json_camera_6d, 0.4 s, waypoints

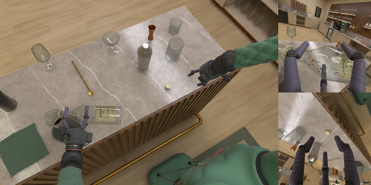R 288 -76 951, -22 18 96, 26 96 -12, 63. L -249 72 809, 2 -91 42, 72 -28 -64, 93. Camera 1047, 4 -42 -91
{"right": {"position": [0.288, -0.076, 0.951], "rotation": [0.942, -0.220, 0.252, 0.256, 0.960, -0.117], "gripper": 0.063}, "left": {"position": [-0.249, 0.072, 0.809], "rotation": [-0.694, -0.314, -0.648, 0.720, -0.279, -0.635], "gripper": 0.093}}

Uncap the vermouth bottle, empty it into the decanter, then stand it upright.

{"right": {"position": [0.288, -0.076, 0.951], "rotation": [0.942, -0.219, 0.252, 0.255, 0.959, -0.119], "gripper": 0.063}, "left": {"position": [-0.225, 0.065, 0.828], "rotation": [-0.272, -0.413, -0.869, 0.962, -0.099, -0.254], "gripper": 0.084}}
